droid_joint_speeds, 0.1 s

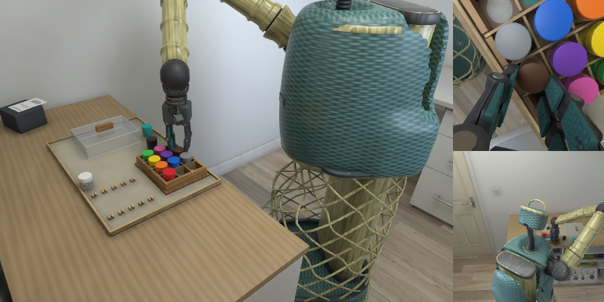R joints 125 16 53 123 109 53 12, 538 52 67, 1 0 -100, 98 -21 1, 35. Torso joints 559. Base. Camera 494 992 623, -10 -84 -53, -99 11 2

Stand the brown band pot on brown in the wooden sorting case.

[0.00, 0.00, 0.00, 0.00, 0.00, 0.00, 0.00, 0.55, 0.000, 0.000, 0.000, 0.00]
